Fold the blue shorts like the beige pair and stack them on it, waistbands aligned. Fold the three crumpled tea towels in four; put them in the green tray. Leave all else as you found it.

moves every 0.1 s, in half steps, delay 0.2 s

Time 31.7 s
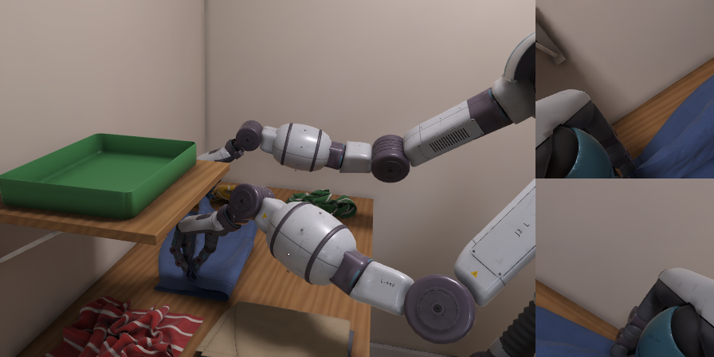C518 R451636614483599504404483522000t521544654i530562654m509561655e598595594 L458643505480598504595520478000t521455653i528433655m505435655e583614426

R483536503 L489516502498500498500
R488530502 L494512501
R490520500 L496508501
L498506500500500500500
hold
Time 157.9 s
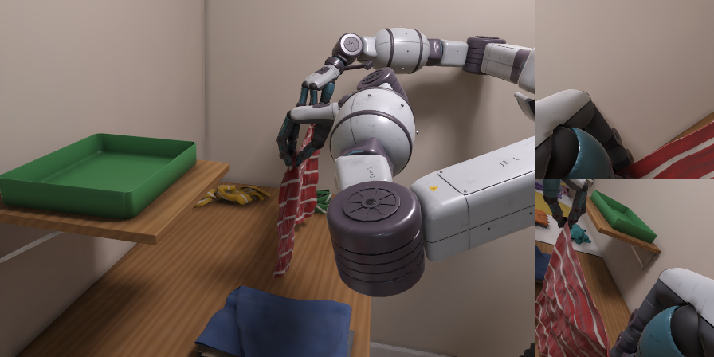C518 R538568599487598489424483438000t518548653i529559654m506559653e674518636 L518571509467594512590535473000t520453653i530438655m506439654e539560386

hold
hold
hold
hold
hold
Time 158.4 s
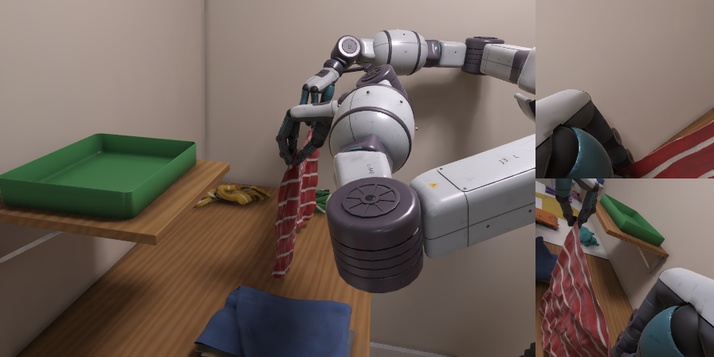C518 R538570599487598488427483434000t518548653i529559654m506559653e673519636 L518570509467594510589534471000t520453653i530438655m506439654e539559386

hold
hold
hold
hold
hold
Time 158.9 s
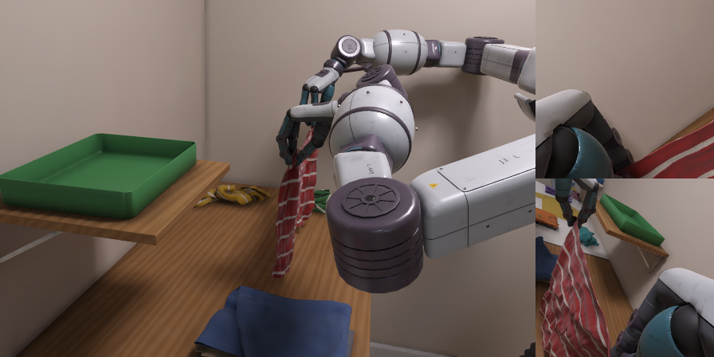C518 R538570599487598488426483434000t518548653i529559654m506559653e673519636 L518570509467594511589534471000t520453653i530438655m506439654e539559386

hold
hold
hold
hold
hold
hold
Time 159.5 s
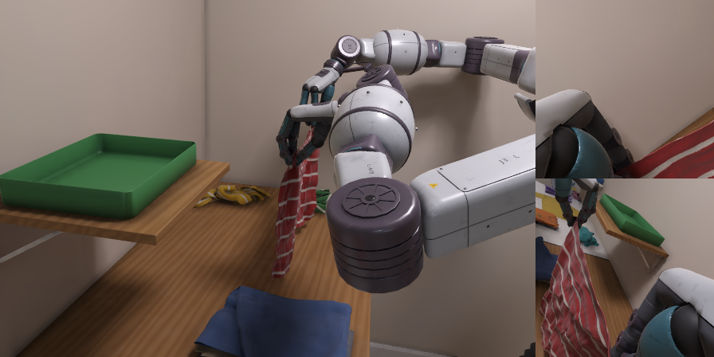C518 R538570599487598488426483434000t518548653i529559654m506559653e673519636 L518570509467594511589534471000t520453653i530438655m506439654e539559386

hold
hold
hold
R500502500 L500498500
R498506502498500498500 L500490502
R496512501496502497500 L497478504502502500500
